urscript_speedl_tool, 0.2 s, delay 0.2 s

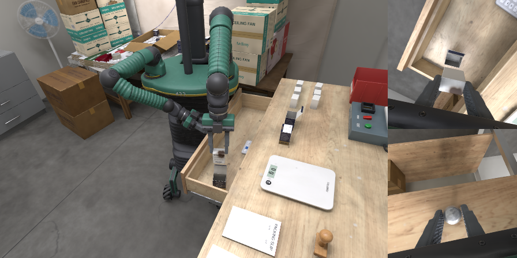R 19 792 965, 82 49 -28, 32 1 95, 36. L 39 627 647, -2 99 -14, 99 0 -16, 45. Base. Camera 852, -6 62 78, 100 9 0

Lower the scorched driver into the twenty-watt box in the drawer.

speedl(in_tool([0.000, 0.000, 0.000, 0.00, 0.00, 0.00]), a=5) # right
rq_move(195) # right
speedl(in_tool([0.022, -0.001, 0.159, 0.01, 0.01, 0.07]), a=5) # left
rq_move(174) # left
set_base([0.000, 0.000, 0.00])
